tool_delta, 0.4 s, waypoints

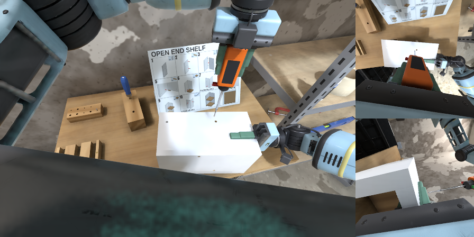R 182 466 267, -100 0 -2, 0 -100 0, 18. L 124 239 326, -1 100 1, 99 1 -14, 42. Base. Head 9 53. Camera 627, 0 80 60, 100 0 0

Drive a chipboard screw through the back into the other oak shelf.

R500498500499500497483 L501511517500500500490 B500500500
